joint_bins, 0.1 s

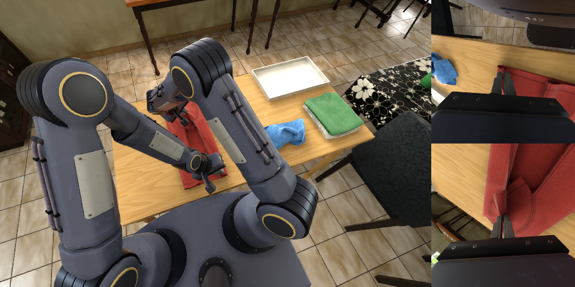R joints -34 64 -15 85 -56 44 42, 578 -66 57, 40 -37 -84, -35 78 -51, 4. L joints -35 56 7 124 -5 -5 44, 272 -122 35, 0 -48 -88, 0 88 -48, 5. Torso joints 511. Base. Camera 35 -22 726, 45 -16 -88, -33 -94 0

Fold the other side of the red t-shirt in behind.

128 130 129 125 129 131 125 0 131 129 129 129 127 125 127 14 128 128 128 128
